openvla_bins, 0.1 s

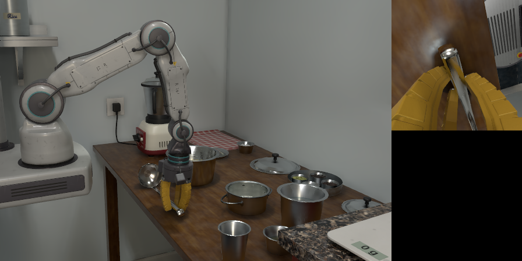R -62 234 1241, -8 97 23, -93 2 -38, 22. Camera 542, 1 -97 -25

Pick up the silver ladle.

128 124 128 128 129 126 0
